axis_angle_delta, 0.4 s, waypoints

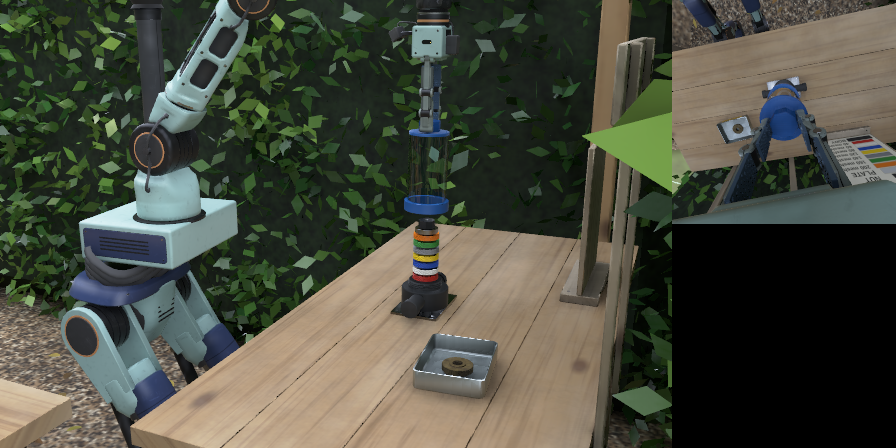R 536 186 1161, -1 0 -100, 0 100 0, 42. Base. Camera 877 -1241 1344, -34 90 -26, 93 35 -1

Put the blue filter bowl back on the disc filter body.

position: 0.0 0.0 -10.6; rotation: 0.01 0.01 1.00 20.2; gripper: 3.3
base: 0.0 0.0 0.0
